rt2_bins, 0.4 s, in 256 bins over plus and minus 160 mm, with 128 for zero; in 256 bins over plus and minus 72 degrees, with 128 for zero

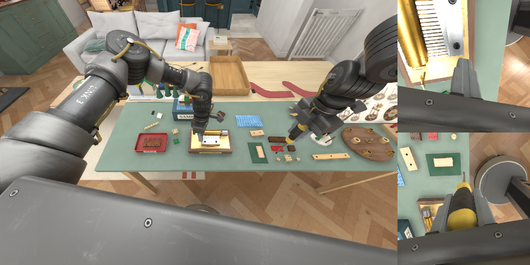R 438 -275 290, 0 0 -100, -93 -36 0, 29. L 485 65 98, -21 -2 -98, -97 12 21, 0. Base. Head 10 54. Camera 121 10 667, 57 10 -81, 17 -98 0

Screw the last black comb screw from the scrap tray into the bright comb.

0 149 210 113 128 128 157 255 126 140 128 128 140 203 254 128 128 128 128 128
